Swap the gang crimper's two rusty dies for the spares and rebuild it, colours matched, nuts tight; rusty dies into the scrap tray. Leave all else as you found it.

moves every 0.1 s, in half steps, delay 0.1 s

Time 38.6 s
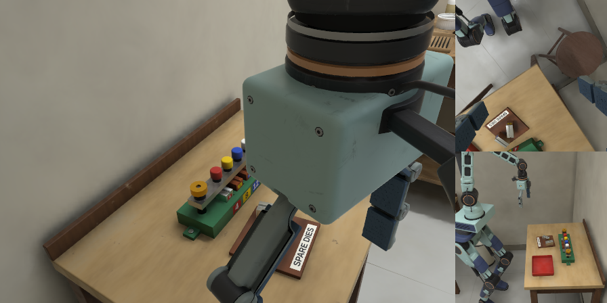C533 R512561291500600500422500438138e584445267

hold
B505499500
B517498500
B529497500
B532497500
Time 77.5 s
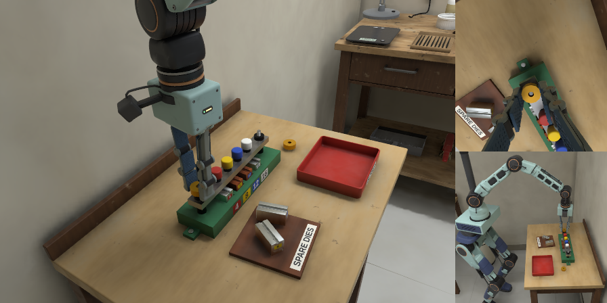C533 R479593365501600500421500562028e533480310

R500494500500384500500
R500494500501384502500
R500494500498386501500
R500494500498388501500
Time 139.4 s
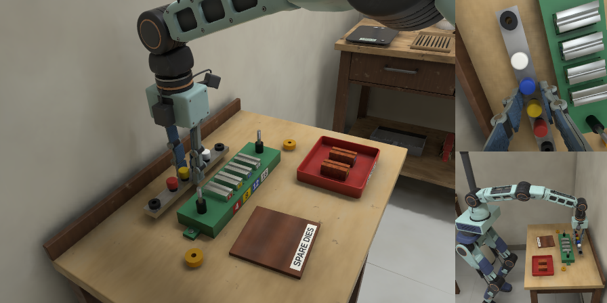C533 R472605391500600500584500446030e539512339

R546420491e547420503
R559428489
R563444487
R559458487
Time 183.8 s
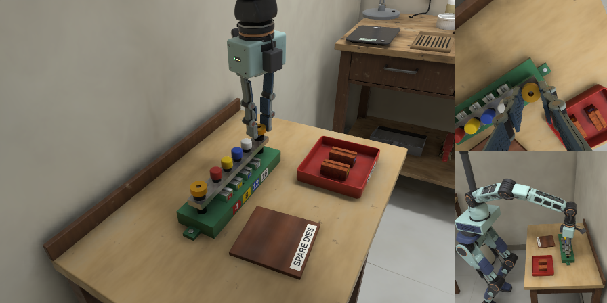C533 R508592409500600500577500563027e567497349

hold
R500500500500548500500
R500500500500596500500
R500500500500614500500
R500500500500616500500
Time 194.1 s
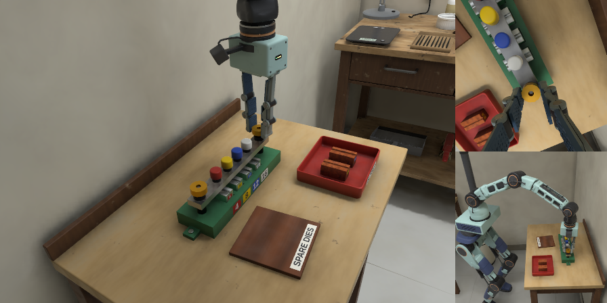C533 R507592410500600499437500577029e545493335

R500500500499616498500
R500500500499616498500
R500500500499616498500
R500500500500616500500
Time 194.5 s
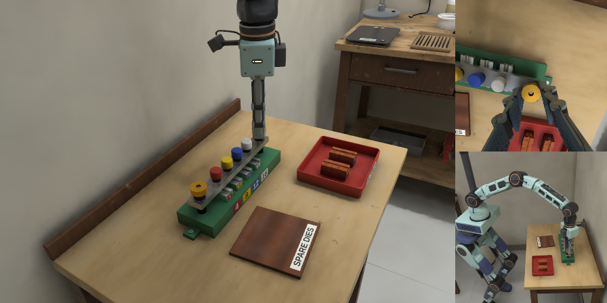C533 R507592410500600499518501598029e541495333

R500500500500616500500
R500500500500610500500
R501500502499570498500
hold
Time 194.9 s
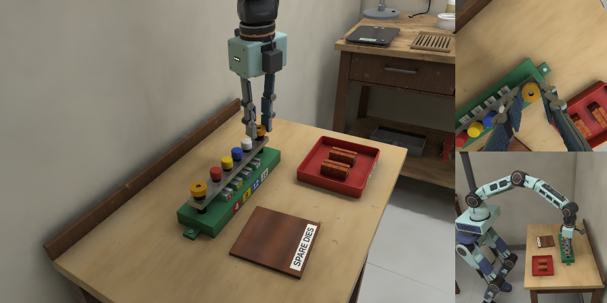C533 R507592409500600500586500551029e537497330

R501500502500504500500
hold
R501500502500500500511
hold
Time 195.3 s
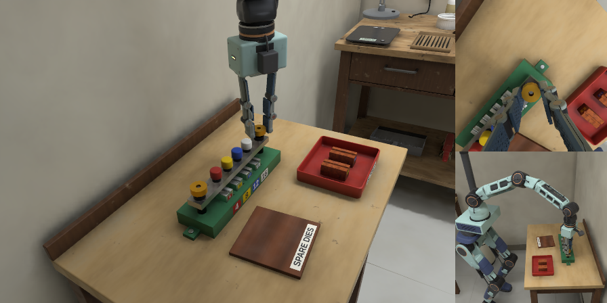C533 R507592409500600499591500541029e536498330

hold
hold
R499500498500490500500
R499500498500450500500
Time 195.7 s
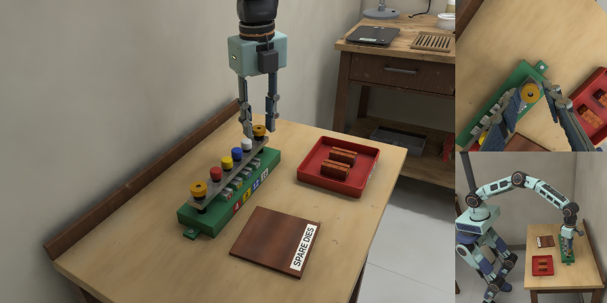C533 R508592410500600499591500541040e537498331

R502500499501408502500
R502500499501388502500
R500500500500386500500
R497500499500382500500
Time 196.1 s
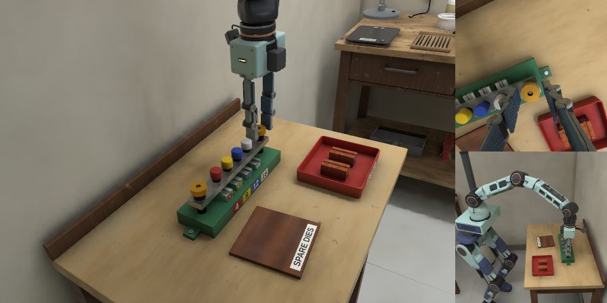C533 R508592410500600500555500584040e539496332

R500500500500384500500
R500500500500384500500
R501500502500382500500
R500500500500384500500
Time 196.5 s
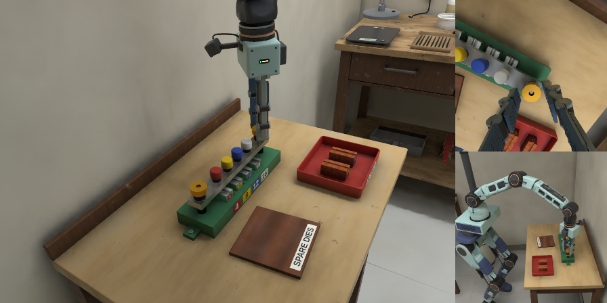C533 R508592409500600500470500596040e543494334

R500498500500384500500
R500500500498384501500
R500500500498384501500
R500500500500382500500
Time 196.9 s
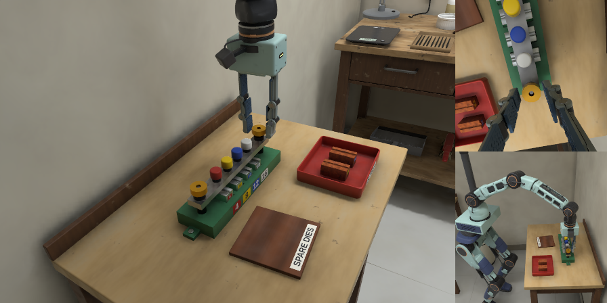C533 R507592410500600500408500539040e547493336

R500500500500384500500
R500500500500384500500
R500500500500382500500
R500498500500382500500
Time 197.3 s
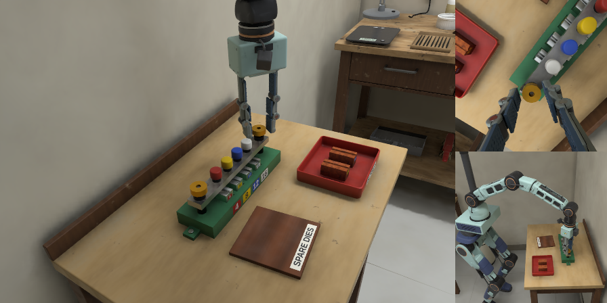C533 R508592410500600500411500455040e551492339

R500500500498386501500
R500502500498386501500
R500500500500384500500
R500500500500384500500
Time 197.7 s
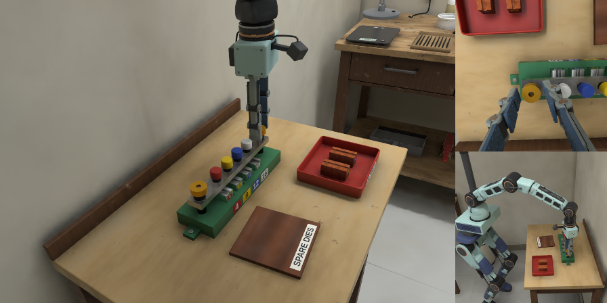C533 R508592410500600499477499403040e556493342

R500500500500382500500
R500502500500382500500
R499500498500384500500
R499500498500386500500
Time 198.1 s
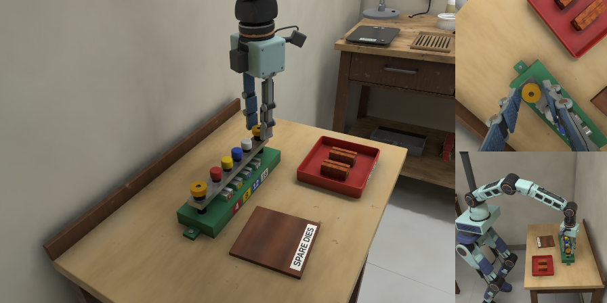C533 R508592410500600500561500421040e560493344

R500500500500384500500
R500500500500382500500
R498500501500384500500
R500500500499384498500
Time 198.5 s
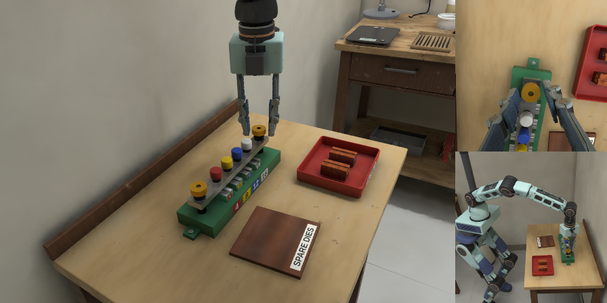C533 R507592410500600500600500495040e564495347

R500500500499392498460
R501500502500432500500
hold
hold
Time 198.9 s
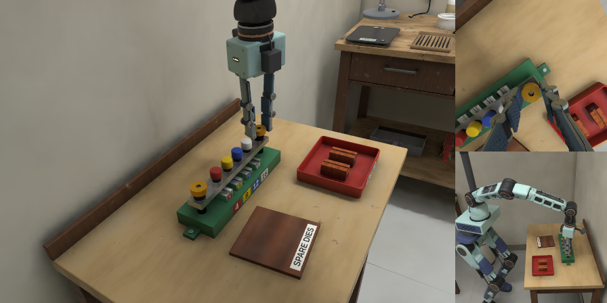C533 R507592410500600500578500563030e566497349

R500500500500500500500
hold
R500500500500508500500
R500500500500548500500
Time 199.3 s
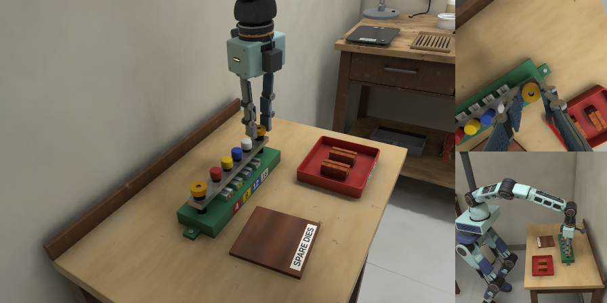C533 R507592410500600500577500564029e566497349

R500500500500592500500
R500500500500612500500
R500500500500618500500
R500500500501616502500
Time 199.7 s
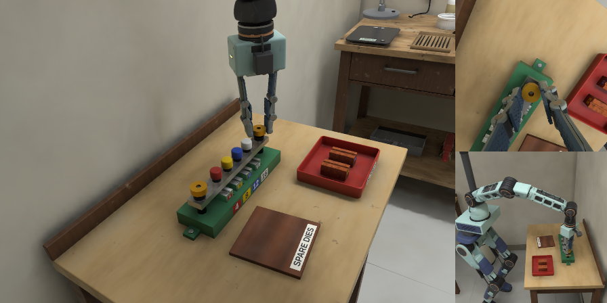C533 R507592410500600500599500512029e564496347

R500500500501616502500
R500500500500616500500
R500500500502616499500
R500500500502616499500
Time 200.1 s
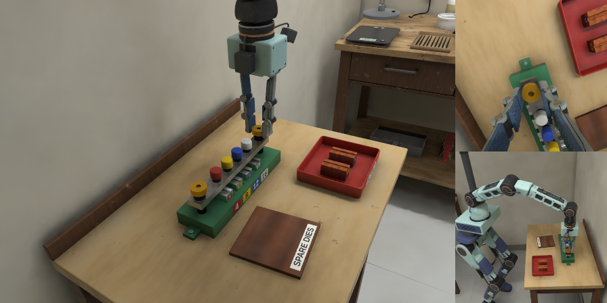C533 R507592410500600499573500431029e560494345

R500502500500616500500
R500502500500616500500e487496492
R500502500500618500500
R500502500500616500500
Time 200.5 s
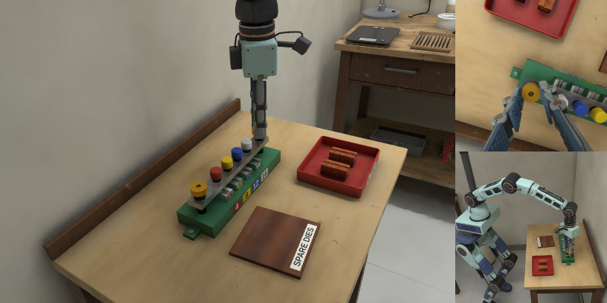C533 R507592410500600499495499400029e557493342

R500502500499616498500
R500502500499616498500
R500502500500616500500
R500502500502616499500
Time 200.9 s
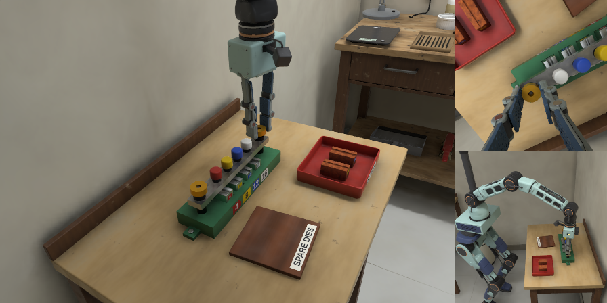C533 R507592410500600499420499440029e552493340

R500502500500618500500
R500502500500616500500
R502502499499618498500
R502502499499616498500
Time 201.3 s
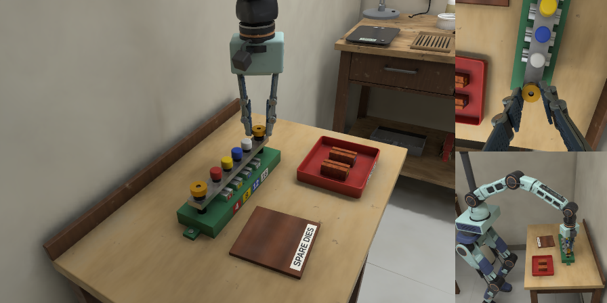C533 R507592410499600500403500523029e548492337

R502502499499616498500
R502502499499618498500
R502502499499616498500
R502502499499616498500
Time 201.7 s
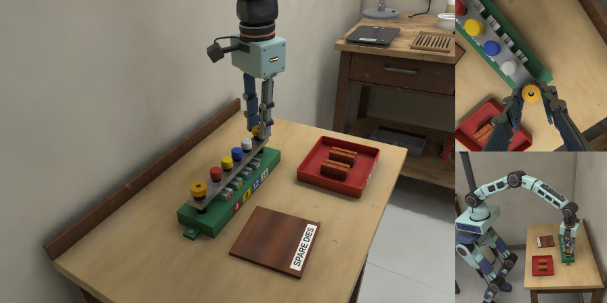C533 R507592410499600500455500589029e544493335

R502502499499616498500
R502502499499616498500
R502502499497618499500
R502502499498616501500
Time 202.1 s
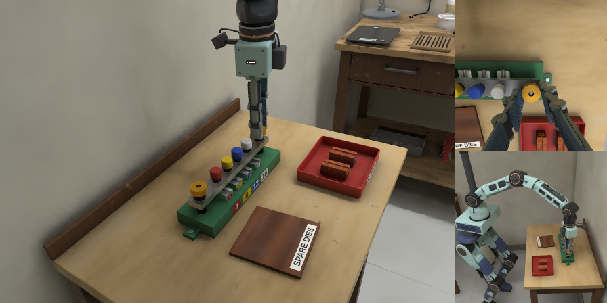C533 R507592410500600500539500592029e540495332

R502500499500608500500
R502500499499568498500
hold
R502500499500504500500
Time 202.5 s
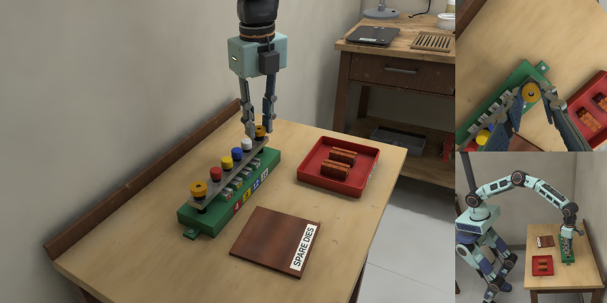C533 R507592410500600500590500543029e537497330

hold
hold
R502500499500498500511
hold
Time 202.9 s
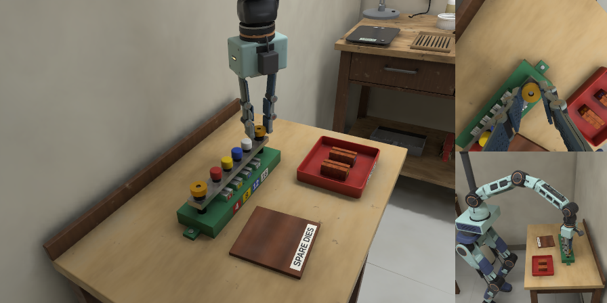C533 R507592410500600500591500541029e537497330

hold
R498500501
R498500501500492500500
R500500500500452500500
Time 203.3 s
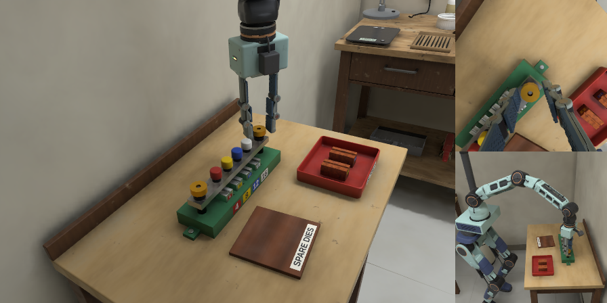C533 R508592410500600500591500541040e537497330

R500500500500408500500
R500500500500386500500
R500500500500382500500
R500500500500384500500
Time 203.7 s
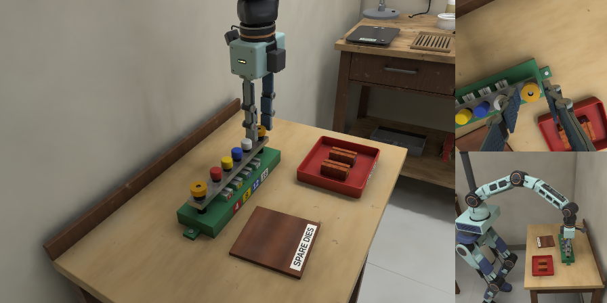C533 R508592410500600500554500584040e539495332

R500500500500384500500
R498500501500382500500
R500498500500384500500
R500498500500384500500
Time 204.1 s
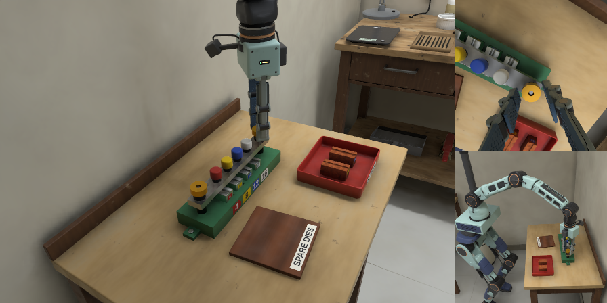C533 R507593410500600500470500595040e543494334

R500500500500384500500
R500502500500384500500
R500500500500384500500
R500500500500384500500
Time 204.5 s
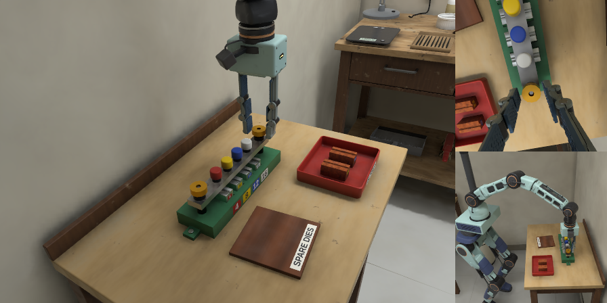C533 R507592410500600500408500539040e547492337

R500500500498382501500
R500500500498382501500
R500500500500384500500
R500500500500386500500
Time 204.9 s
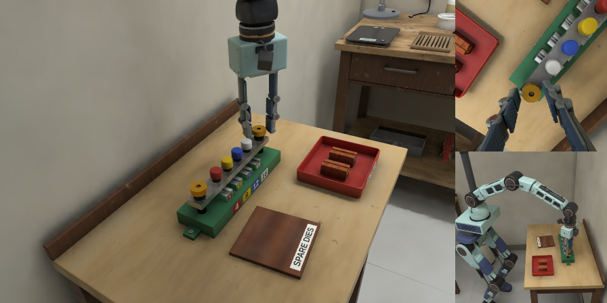C533 R508592410500600499411499454040e552492340

R500500500500384500500
R500500500500382500500
R500500500500384500500
R500500500500384500500
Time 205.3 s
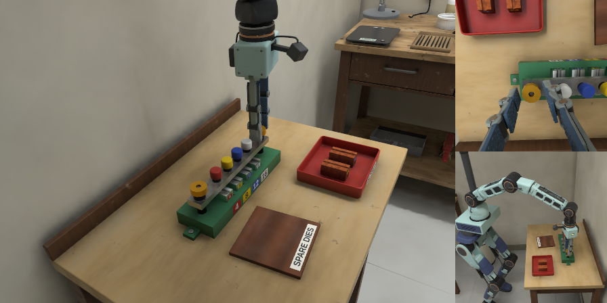C533 R508592410500600500478500403040e556493342

R500500500500384500500
R499500498500384500500
R500502500500384500500
R500502500500382500500
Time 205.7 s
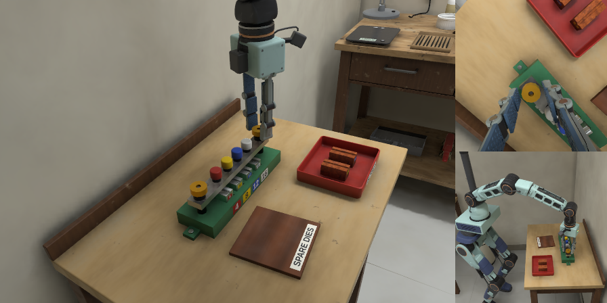C533 R507592410500600500560500420040e560493344

R500500500500384500500
R500498500500384500500
R500500500500384500500
R500500500500384500500
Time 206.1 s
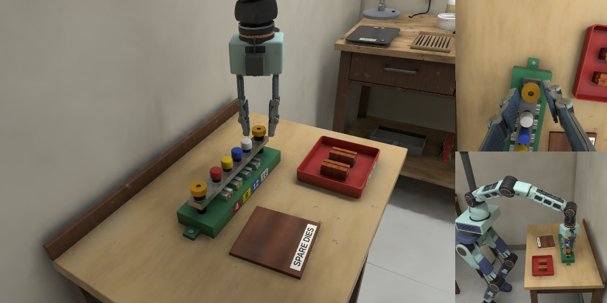C533 R507592410500600500600500495040e564495347

R500500500499392498460
R500500500500430500500
hold
hold
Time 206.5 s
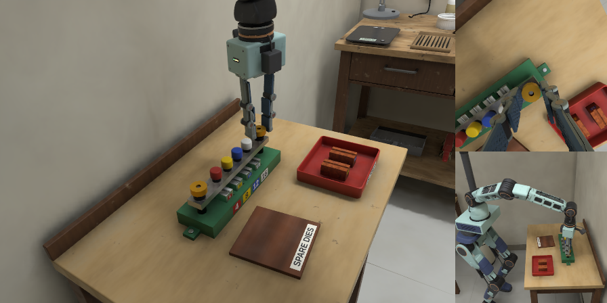C533 R508592410500600500578500562028e567497349

R500500500500500500500
hold
R500500500500508500500
R500500500500550500500
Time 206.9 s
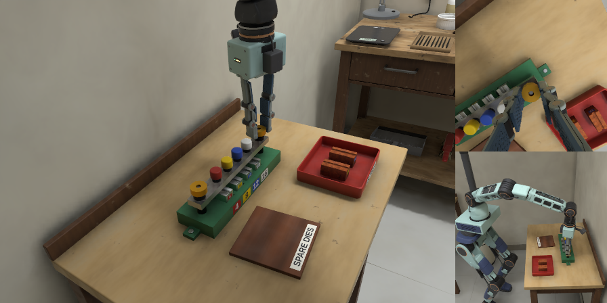C533 R508592410500600500577500564027e567497349

R500500500500594500500
R500500500500612500500
R500500500500616500500
R500500500500618500500
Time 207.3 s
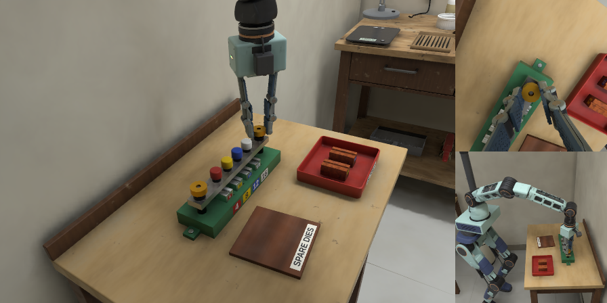C533 R508592410500600500599500512027e565496347

R500500500500618500500
R500500500500616500500
R500500500500616500500
R500500500500616500500
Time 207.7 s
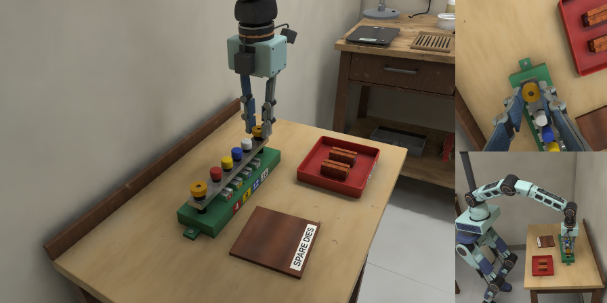C533 R507592410500600499573500431027e560494345

R500500500500618500500
R502500499500618500500
R502500499500616500500
R502502499500616500500
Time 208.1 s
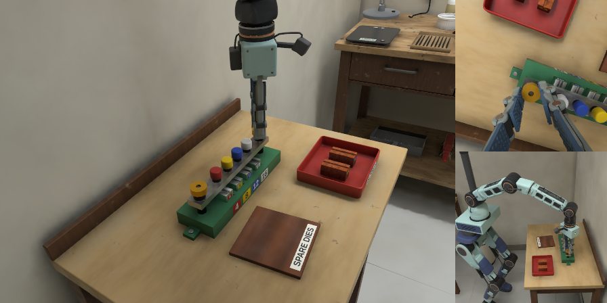C533 R507592410500600499494499400027e556493342

R502502499499618498500
R502502499499618498500
R502502499500618500500
R502502499499616498500
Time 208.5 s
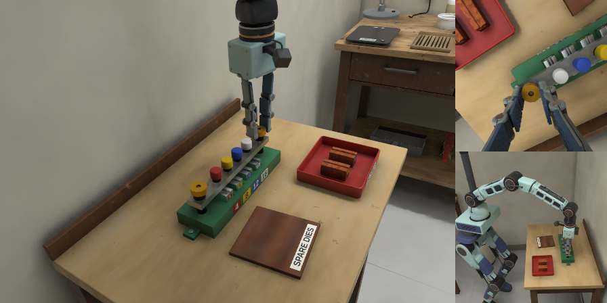C533 R507592410500600500419499441027e552492340

R502502499499616498500
R502502499500618500500
R502502499499616498500
R502502499499616498500
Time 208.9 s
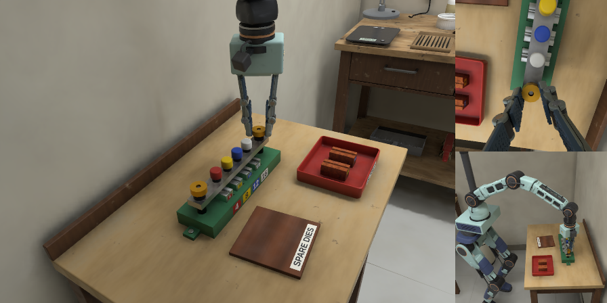C533 R507592410500600500403500524027e548492337

R502502499499618498500
R500502500499618498500
R500502500499618498500
R500502500499616498500
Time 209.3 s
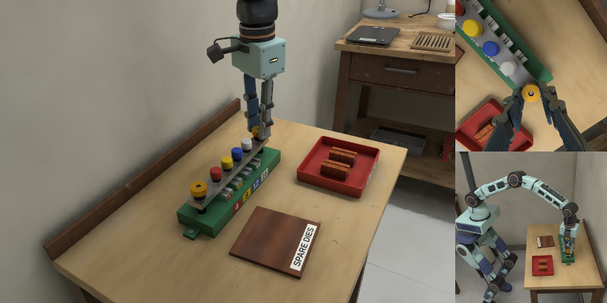C533 R507592410500600500456500590027e543494334

R502502499500616500500
R502502499500616500500
R500502500497612499500
R500502500499574498500
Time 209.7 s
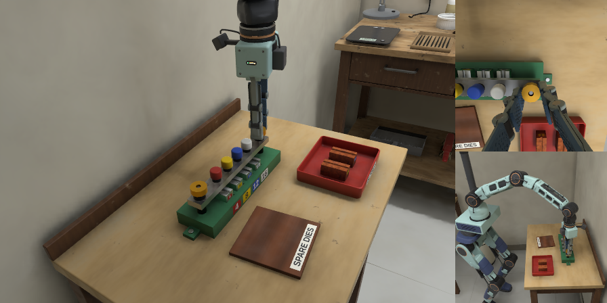C533 R508593410500600500538500592028e540495332

R500502500502528499500
hold
R501500502
R501500502500502500515
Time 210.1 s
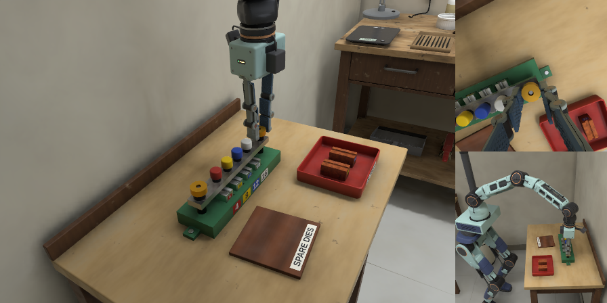C533 R508593409500600500566500575029e538496331

hold
hold
hold
R497498499
